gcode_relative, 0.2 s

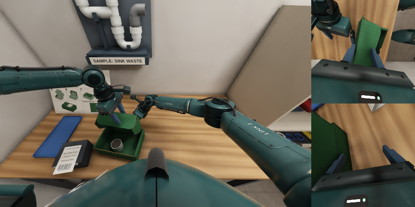R 504 154 58, 1 64 -77, 97 -19 -14, 110. L 402 162 206, -5 -20 -98, -98 18 1, 45. Base. Head 0 45. Camera 110 0 586, 71 0 -71, 1 -100 0

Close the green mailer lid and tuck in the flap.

T1 G91 G1 X-0.4 Y0.2 Z0.0
T2 G91 G1 X-16.0 Y2.2 Z-13.4 A0.0 B0.0 C0.0 S44.8
